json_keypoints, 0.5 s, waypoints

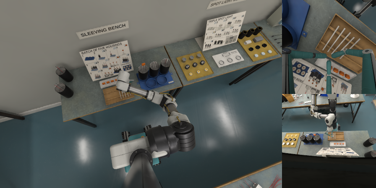R 566 2 60, 23 3 -97, -11 99 0, 17, tips 0 -15 168, 13 8 168, -13 7 168. Base. Camera 35 -20 1159, 35 -9 -93, -24 -97 0
{"arm": {"points": [538.1, -1.1, 176.5, 567.9, -16.3, 59.8, 563.8, 20.6, 59.8], "thumb": [0.0, -14.6, 167.7], "index": [13.3, 7.7, 167.6], "middle": [-13.2, 7.1, 167.7]}, "base": [0.0, 0.0, 0.000]}

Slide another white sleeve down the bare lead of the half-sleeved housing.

{"arm": {"points": [571.3, 76.1, 128.0, 572.4, 57.9, 7.9, 569.6, 94.8, 8.0], "index": [12.6, 7.2, 167.7], "middle": [-13.2, 7.1, 167.6]}, "base": [0.0, -0.2, 0.000]}
